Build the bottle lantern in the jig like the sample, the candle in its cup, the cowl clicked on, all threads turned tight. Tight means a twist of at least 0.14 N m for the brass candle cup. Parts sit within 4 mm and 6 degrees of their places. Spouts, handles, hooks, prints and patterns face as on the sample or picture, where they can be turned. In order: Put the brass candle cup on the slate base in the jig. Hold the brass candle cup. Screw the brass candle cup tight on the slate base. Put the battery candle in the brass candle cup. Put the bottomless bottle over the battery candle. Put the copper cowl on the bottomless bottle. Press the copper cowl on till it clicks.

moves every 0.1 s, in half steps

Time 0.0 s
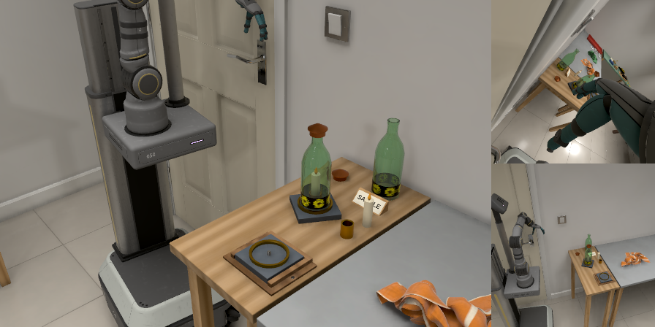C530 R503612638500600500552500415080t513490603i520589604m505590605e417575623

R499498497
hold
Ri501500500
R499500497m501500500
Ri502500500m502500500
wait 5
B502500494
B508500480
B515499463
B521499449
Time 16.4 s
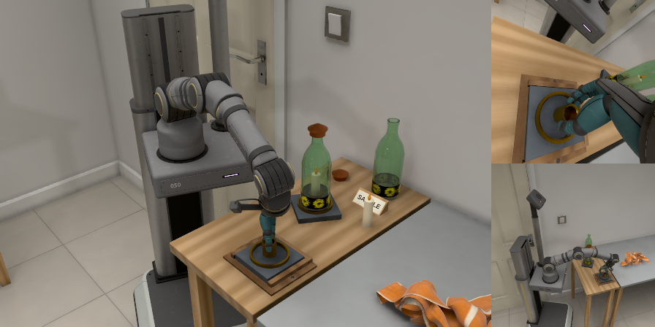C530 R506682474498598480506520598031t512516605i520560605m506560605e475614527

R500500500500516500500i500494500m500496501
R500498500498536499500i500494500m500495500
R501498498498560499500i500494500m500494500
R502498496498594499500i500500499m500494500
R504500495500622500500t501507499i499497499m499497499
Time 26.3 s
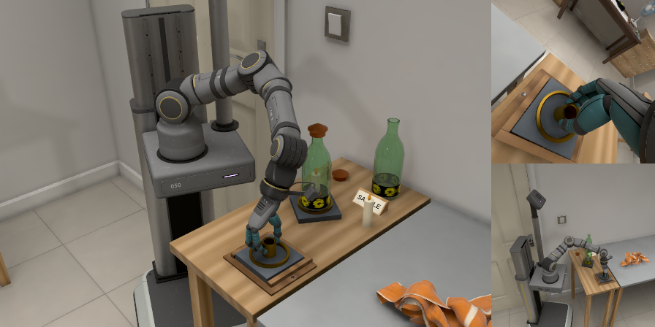C530 R506683473520598508410522461025t512519604i521556605m505557605e504616558

R496500509502654501500
R496500509504634502500e478550425
R497500507504606502500e475536437
R498498506504568502500i498491497m501493498
hold
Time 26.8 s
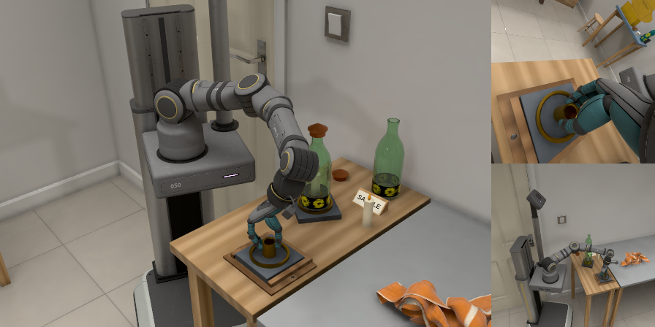C530 R506683474519598491411521541024t512519605i521556605m505556605e501625545

hold
hold
R497498501
hold
Rt501512497i498494498m500496498
Rt500504499i499498499m500499499
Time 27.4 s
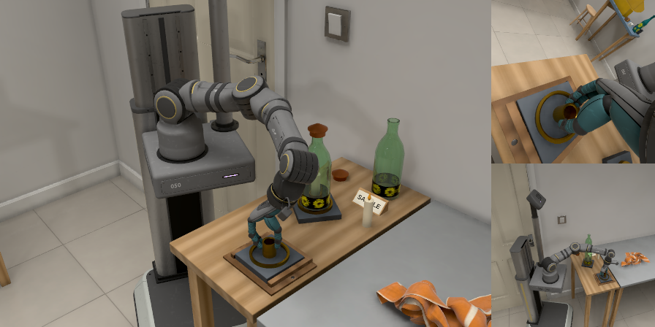C530 R506683474518598490414520547025t512518605i520555605m506556605e500625544

R497498501500494500500t500499500i500501500m500501500
R497498501500476500500t500499500i500501500m500502500
R496498498500452500500t500499500i500502500m500502500
R497498497499418497500t500498500i500503500m500503500
R498498495501388498500t500495500i500507500m500507500
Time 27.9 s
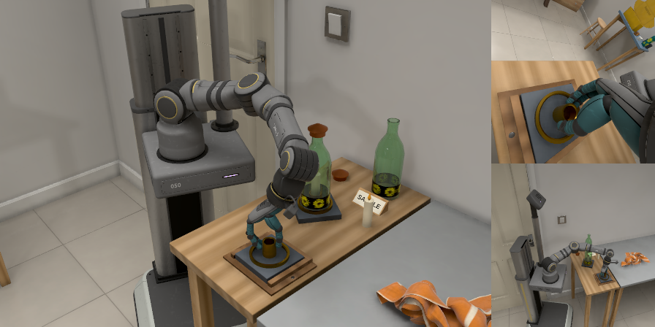C530 R506683474520598494406521528030t513515605i520558605m506559605e502624548

R499498493500368500500i500507500e523460573
R499500493499358502500t500498500
R499500493499354502500t500501500
R501500494499354502500
R502498494499354502500
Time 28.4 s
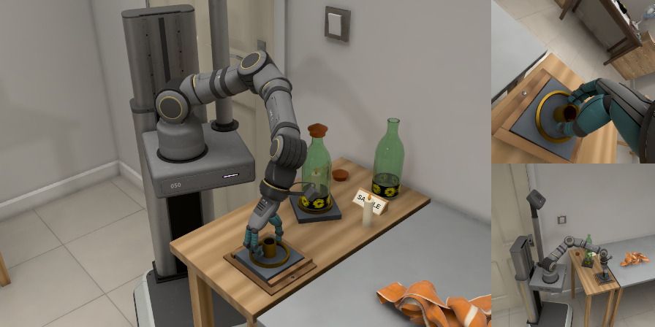C530 R506683473517598513422522442039t513513605i520565605m506565605e504613560

R504500495497354501500e448412508
R503500497498352499500
R505500498498352499500
R504498500498352499500
R507494499496354498500e392440438
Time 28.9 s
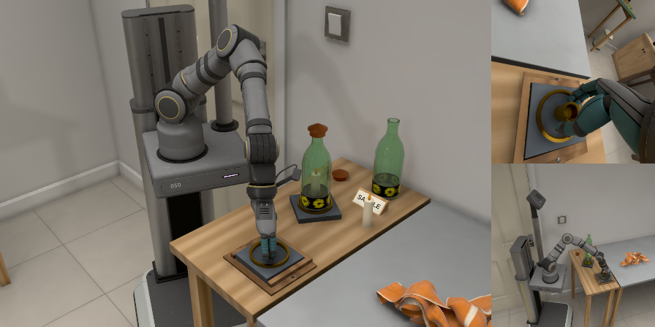C530 R506684473499597523506523403039t513513605i520565605m506565605e489596556

R506492501496354498500
R506492501496354498500
R506492501496352498500
R504494502499352497500
R503496503499352497500e465532435
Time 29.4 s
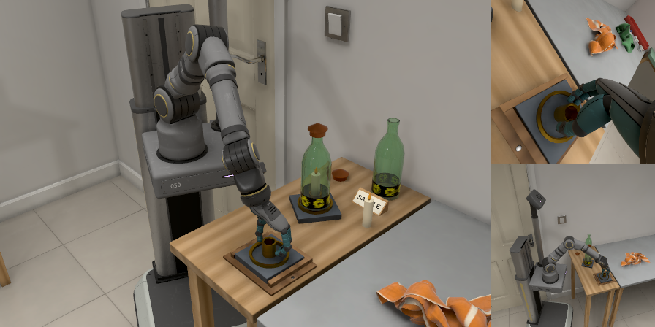C530 R507683474481598510584522451039t513513605i520565605m506565605e473592544

R500498504501352498500
R498498506501352498500
R495500507501354498500
R495500507501354498500
R493500506503354499500
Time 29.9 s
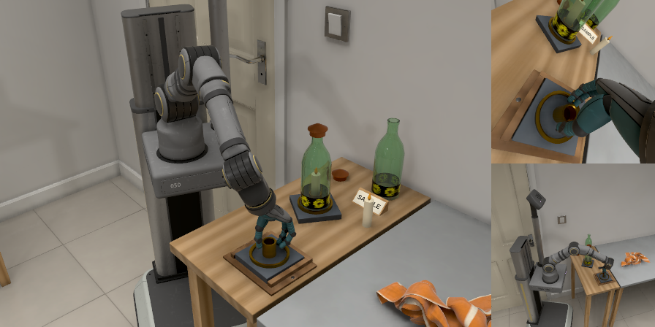C530 R507683474481598490587521544039t513513605i520565605m506565605e470601532

R493500506503354499500
R490500502502358501500e527566473
R492500503500378500500e529550482
R495498502500402500500
R497498501500438500500
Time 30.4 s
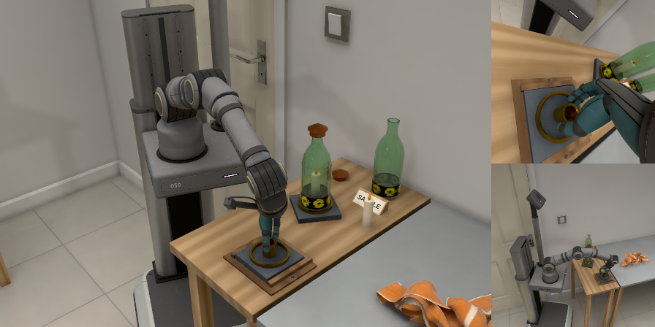C530 R506683474496598479520521596039t513513605i520565605m506565605e474613527

R497498501502466501500
hold
hold
hold
hold
Rt500504500i500498500m500497500
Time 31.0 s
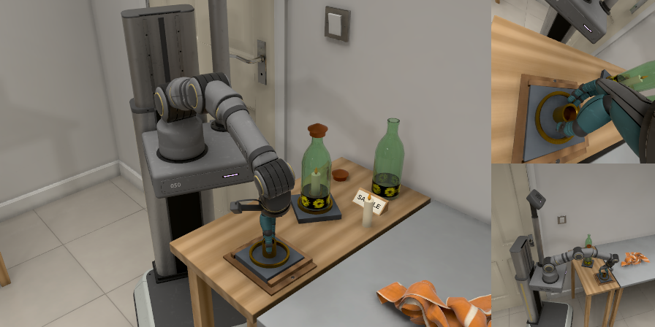C530 R506683475498598480505520598039t513513605i520565605m506565605e475614527

R498498499498502499500t500506500i500495500m500495500
R498498499498504499500m500495500
Rt500501500i500495500m500495500
R500500500501508498500t500499500i500495500m500495500
R500500500501516498500i500496500m500495500
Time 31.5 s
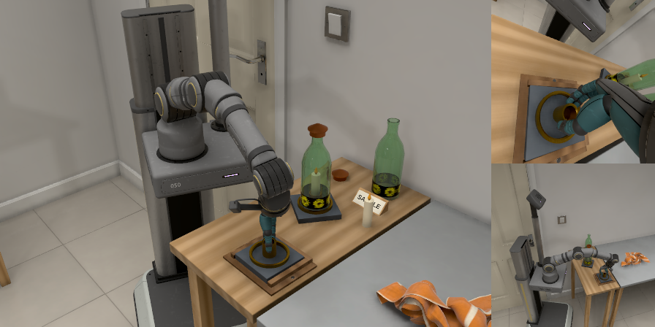C530 R506683475498598479508521597029t512516605i520558605m506557605e475614527

R500500500500536500500i500496500m500495500
R503498499500560500500i500495500m499500500
R503498497500594500500t501505499i499499500m500498499
R504498495500622500500t501512498i499498499m500495498
R504500495500642500500t501516497i499494498m500492497
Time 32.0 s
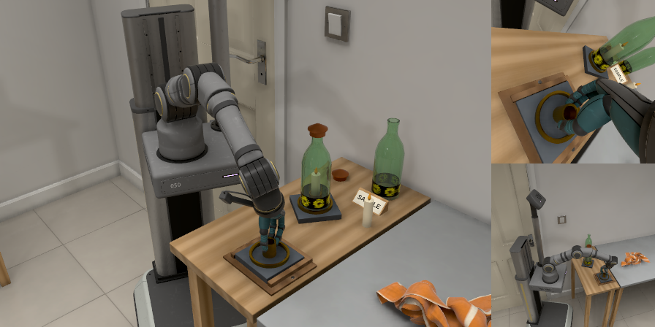C530 R507683474488598483556521580026t513517604i520556605m506556605e472609528

R503500493501652498500t501511498i499495498m499494498e484432541
R503498493501656498500t501510498e493432551
R501498492501656498500t501511498
R500498491500656500500t501512497i499495499m500494498
R497498492500656500500t501514497m500493498
